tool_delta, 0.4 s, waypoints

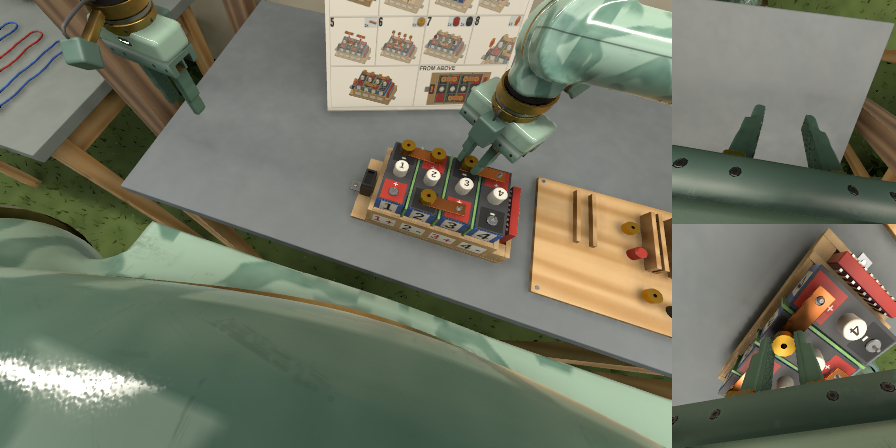R 237 385 279, 0 100 0, 53 0 -85, 23. L -249 322 353, 0 100 0, -89 0 45, 42. Base. Head 19 68. Camera 496, 0 92 38, 100 0 0

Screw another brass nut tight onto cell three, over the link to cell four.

R500500500500500603477 L500500500 B500500500
